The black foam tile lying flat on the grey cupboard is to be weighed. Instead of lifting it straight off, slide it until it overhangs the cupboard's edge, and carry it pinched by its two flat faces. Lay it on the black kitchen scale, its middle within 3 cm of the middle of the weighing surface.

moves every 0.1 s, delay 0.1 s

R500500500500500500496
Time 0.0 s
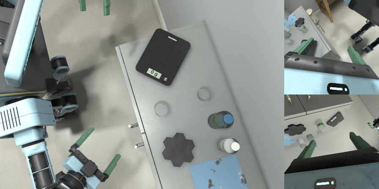C580 R473683241548554570435468569110e418722181 L459688355497563422420545539110e414702435

R505503500497499499500
R513507499493497496493
R521510498490496494500
R527513497487495493493
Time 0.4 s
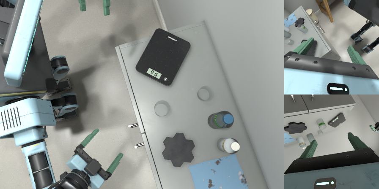C580 R477685240548556567432475569099e418721181 L459688355497563422420545539110e414702435

R530515497485494491500
R530515497485494491494
R530515497485494491500
R531515497485494491493
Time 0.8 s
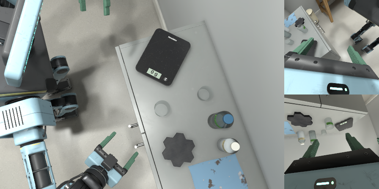C580 R490691239550564558424499566086e418715182 L459688355497563422420545539110e414702435

R531515497484494491500
R531514497484495491494
R530514497485495491500
R530514497485494492493
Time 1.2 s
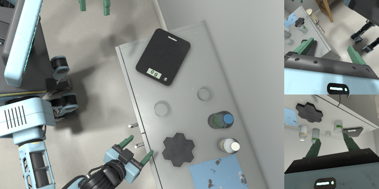C580 R503697238554570547421524556073e420707183 L459688355497563422420545539110e414702435

R531514497485494492500
R531514497485494491493
R531514496485494491500
R531514496485494491494
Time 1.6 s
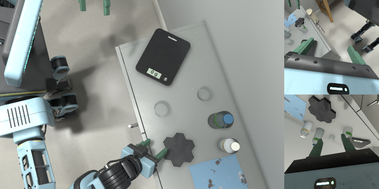C580 R517703237559572536420545540059e423700186 L459688355497563422420545539110e414702435

R531513497485494491500
R531513497485494491493
R531513497485494491500
R531512497485494491494
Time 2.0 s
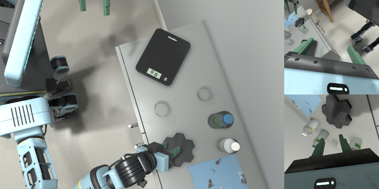C580 R530709235565571525424562521046e427695190 L459688355497563422420545539110e414702435

R531512497485494491500e514495511
R530513497485495491496e515497511
R527512498486495492500
R523508498489495493500
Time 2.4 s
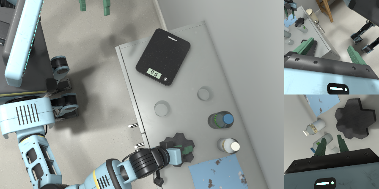C580 R544715234573567515432573499036e433692195 L460688355497563422420545539110e414702435

R515505499493497495500
hold
hold
R500500500500500500500
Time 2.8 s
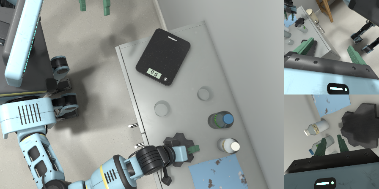C580 R549716234576564512437577490036e437691198 L459688355497563422420545539110e414702435

hold
R500503500
R500511501
R500521501
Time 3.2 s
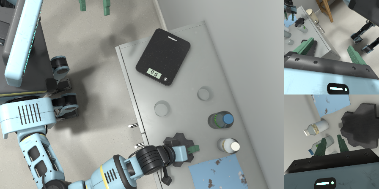C580 R549717234576564512437577490036e437691198 L459688355497563422420545539110e414702435

R500526502
R500524502
R500518501
R499512499
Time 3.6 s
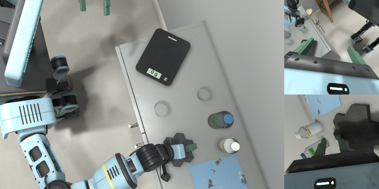C580 R549728235576564512437577490036e437693197 L459688355497563422420545539110e414702435

R494506498
R488506496
R480505493
R473504492
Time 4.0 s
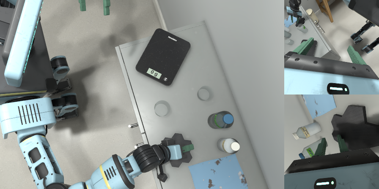C580 R546729234576563512438577490036e435695195 L459688355497563422420545539110e414702435

R470503491
R470503490
R469504490
R470503490
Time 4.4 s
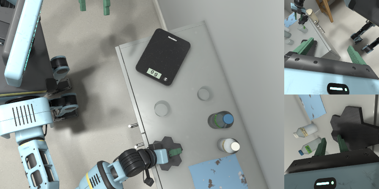C580 R534729230576563512438577490036e426705187 L459688355497563422420545539110e414702435

R472503491
R478503493
R487503496
R495503498
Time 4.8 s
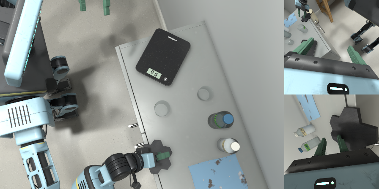C580 R523729227576563512438577490036e420722182 L459688355497563422420545539110e414702435

hold
hold
R497491499500500498500
R493480498501500494500
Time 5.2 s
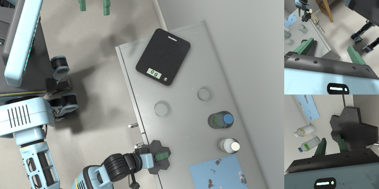C580 R522729227576563512437577490036e420723182 L459688355497563422420545539110e414702435

R481482496502500488500e487541499
R468493494503500484500e479569505
R462500492503500482500
R461499492503500481500
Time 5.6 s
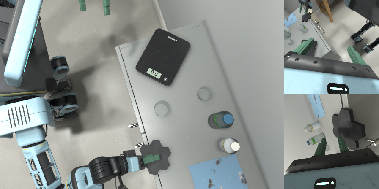C580 R512723225587547515454588493036e415740183 L459688355497563422420545539110e414702435

R462502493503500482500
R466505493503500482500
R475514494503501482500
R484522497503501482500
